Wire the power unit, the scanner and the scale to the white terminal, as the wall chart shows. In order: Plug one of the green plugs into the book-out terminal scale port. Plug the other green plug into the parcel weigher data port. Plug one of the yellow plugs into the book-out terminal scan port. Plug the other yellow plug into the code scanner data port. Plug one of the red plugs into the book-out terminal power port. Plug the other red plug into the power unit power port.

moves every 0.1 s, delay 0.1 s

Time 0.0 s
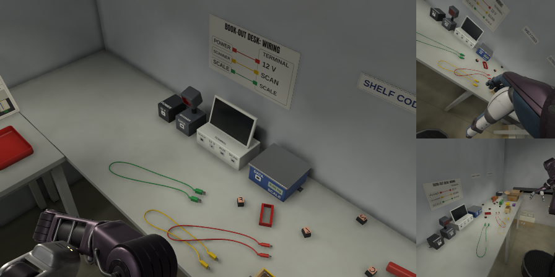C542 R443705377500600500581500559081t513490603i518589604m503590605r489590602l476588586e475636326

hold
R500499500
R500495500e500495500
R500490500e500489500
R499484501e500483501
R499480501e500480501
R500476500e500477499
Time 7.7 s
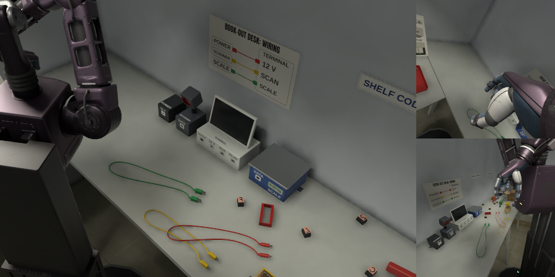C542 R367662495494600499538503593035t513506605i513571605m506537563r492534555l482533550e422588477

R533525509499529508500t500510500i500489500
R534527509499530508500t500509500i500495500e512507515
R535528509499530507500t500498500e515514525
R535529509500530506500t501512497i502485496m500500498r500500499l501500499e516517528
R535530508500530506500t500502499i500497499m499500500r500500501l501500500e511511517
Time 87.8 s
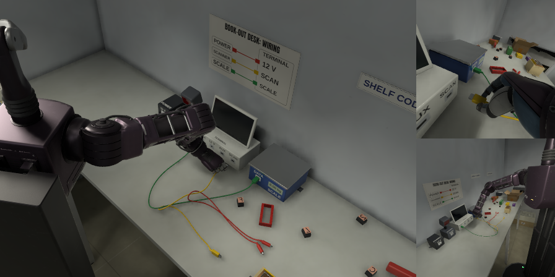C542 R516768504535590526571492430004t513528604i514552605m505538553r492535548l482534543e492681468

R500506504
R499504502
hold
hold
hold
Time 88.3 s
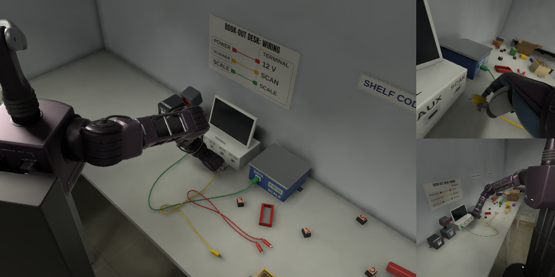C542 R517771506535590526572492431004t513528604i514552605m505538553r492535548l482534543e490683469

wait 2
Rt503516494r500501499l500501499
R500499500
R504499503502501500500
R508499507503502501500
R509499508503503501500
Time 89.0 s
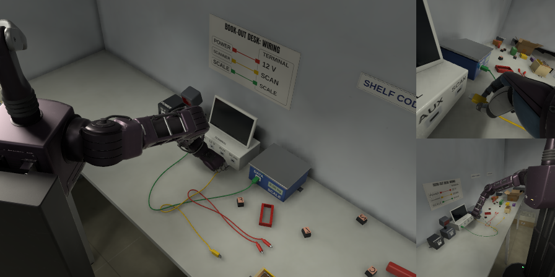C542 R518771507535590527572493431004t514528604i514553605m505538553r492536547l482535542e490684469

R507499507503502501500
R504500505
R503499503502501501500
R501499502
hold
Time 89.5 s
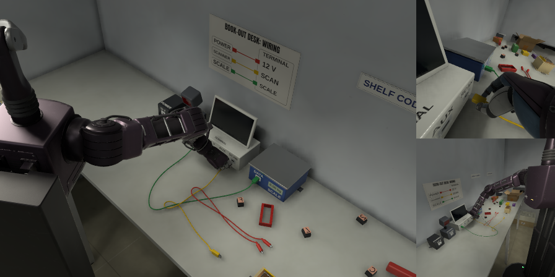C542 R521771510534589529569497428004t514528604i514553605m505538553r492536547l482535542e489685469

hold
hold
R499499499
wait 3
R499499500500498498500
R499500501500496497500
R500500501
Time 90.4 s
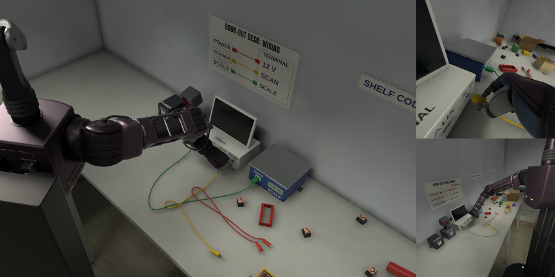C542 R522771511535589530571496429004t514528604i514553605m505538553r492536547l482535542e489685469

R501499501
R501499501
R500499502
R501499502
R501499502500501499500
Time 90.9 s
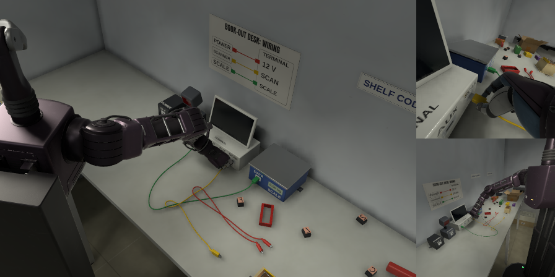C542 R522771512535589530572495431004t514528604i514553605m505538553r492536547l482535542e488685470

R501500502500502499500
R501500502
hold
hold
hold
R500500501500501500500t505523490i503477490r500500501l500500501
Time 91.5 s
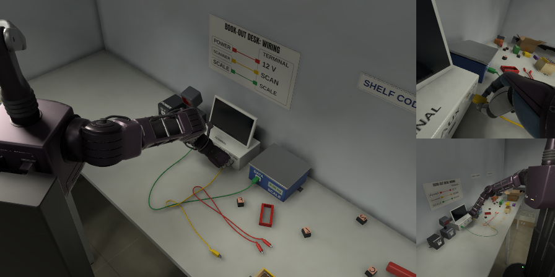C542 R523771512536588529571495429004t513529604i514553605m505538553r492536547l482535542e487686470

R500500501500502499500t506530485i505471485
R500499503t507530484i505470484r500501500
R501499504500502499500
R503500504500502500500t507530484
R504500504501502500500
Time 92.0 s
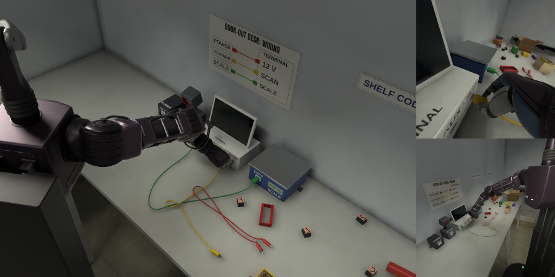C542 R523771512537588528569494428003t513529604i513552605m505538553r492536547l481535543e485687471

R504500505501502500500
R504500506500502500500
hold
hold
R503500504501500499500
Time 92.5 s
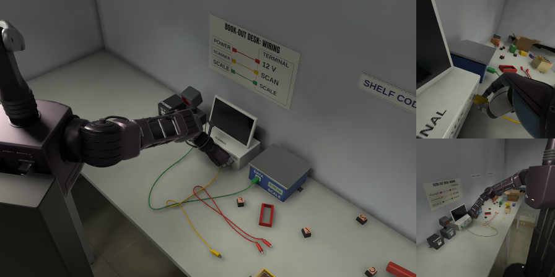C542 R523771513538589527566494425003t511530604i513553605m505538553r492536547l481535543e483689472

hold
hold
R501500502t507523490i505477490
R499499499t502508498i501492498
R498500497501499500500t500499500i500501500
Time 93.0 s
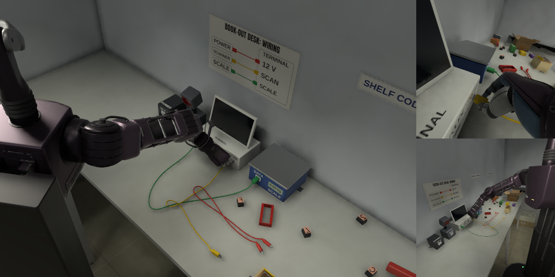C542 R523771513538588527566494425003t512530604i513553605m505538553r492536547l481535543e483689472

R497500494501498501500t499497500i500503500
R495499492502497502500t499496500i500504500
R494499491502497502500
R495499492502497502500i500501500
R495499493502497502500t501497500i500499500m500499503r500499502l500499502
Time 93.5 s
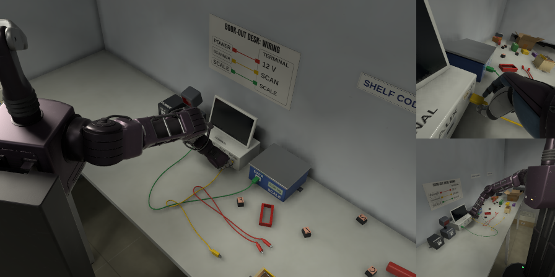C542 R522771510535588531569498428010t511525604i513557605m505538553r492536547l481535543e489685469

R496499495t501497500m500499506
Rm500499506r500498505l501498504
R499500499m500500506r500499504l500499503
Ri500501500r500500503l500500503
Rm500500502r500500503l500500502
